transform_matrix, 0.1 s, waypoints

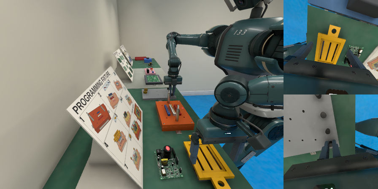R 315 -184 31, 0 0 -100, -100 0 0, 12. L 329 369 72, 0 0 -100, 100 2 0, 110. Base. Camera 540 643 400, -2 -91 -41, -100 4 -2
right matrix: -0.001 -1.000 -0.003 0.315 -1.000 0.001 -0.002 -0.184 0.002 0.003 -1.000 0.031; gripper: 0.012
left matrix: -0.023 1.000 0.002 0.329 1.000 0.023 0.004 0.369 0.004 0.002 -1.000 0.072; gripper: 0.110
base: 0.000 0.000 0.000

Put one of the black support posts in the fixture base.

right matrix: 0.002 -1.000 -0.003 0.321 -1.000 -0.002 0.004 -0.169 -0.005 0.003 -1.000 0.105; gripper: 0.000
left matrix: -0.014 1.000 -0.001 0.330 1.000 0.014 0.004 0.369 0.004 -0.001 -1.000 0.072
